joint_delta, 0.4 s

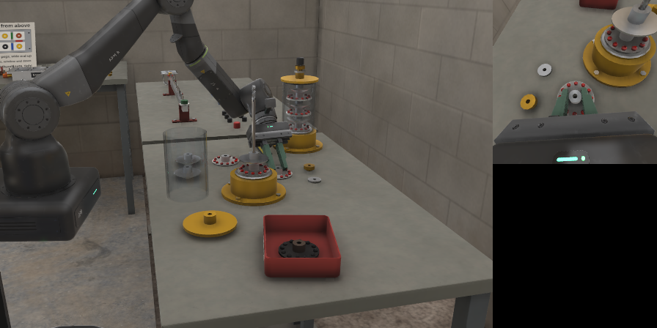R joints -32 63 77 -49 65 -45, 637 128 24, 22 -67 -71, -95 -31 0, 23. Torso joints 453. Base. Camera 527 -1110 475, 2 94 -34, 100 -2 0

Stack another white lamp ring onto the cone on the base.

R500481501506512485489 B500500500
